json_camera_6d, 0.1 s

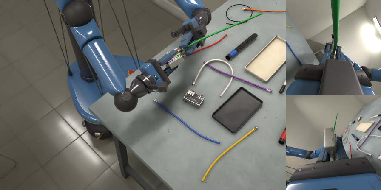R 109 -125 940, 73 -63 27, 54 77 33, 24. L 146 -157 960, -38 65 -66, -54 -73 -42, 21. Base. Camera 932, -1 -56 -83
{"right": {"position": [0.109, -0.125, 0.940], "rotation": [0.417, 0.091, -0.904, 0.545, 0.771, 0.329], "gripper": 0.024}, "left": {"position": [0.146, -0.157, 0.960], "rotation": [0.754, -0.196, -0.627, -0.538, -0.732, -0.418], "gripper": 0.021}, "base": [0.000, 0.000, 0.000]}

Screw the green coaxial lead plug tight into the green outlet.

{"right": {"position": [0.109, -0.126, 0.939], "rotation": [0.416, 0.091, -0.905, 0.546, 0.770, 0.329], "gripper": 0.001}, "left": {"position": [0.145, -0.159, 0.960], "rotation": [0.728, -0.238, -0.642, -0.545, -0.770, -0.332], "gripper": 0.021}, "base": [0.000, 0.000, 0.000]}
